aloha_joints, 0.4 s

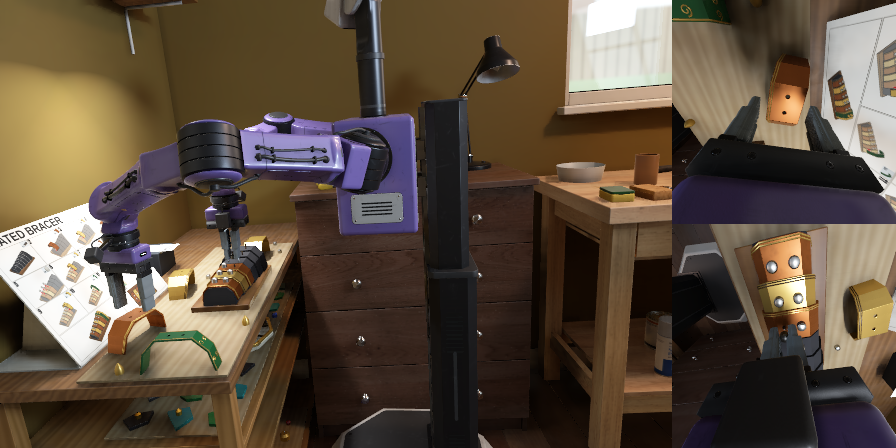R joints 103 11 73 97 -52 -89 14, 425 46 115, 0 0 -100, 100 9 0, 13. L joints 108 49 58 89 77 86 87, 553 292 92, 0 0 -100, 98 -22 0, 64. Torso joints 691. Base. Camera -12 1118 444, 15 -96 -24, -99 -13 -8
[1.886, 0.860, 1.011, 1.557, 1.349, 1.502, 1.521, 0.69, 1.806, 0.185, 1.279, 1.687, -0.905, -1.557, 0.238, 0.14, 0.691, 0.000, 0.000, 0.000]

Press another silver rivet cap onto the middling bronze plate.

[1.886, 0.861, 1.011, 1.557, 1.349, 1.502, 1.521, 0.69, 1.800, 0.184, 1.274, 1.688, -0.916, -1.548, 0.237, 0.03, 0.691, 0.000, 0.000, 0.000]
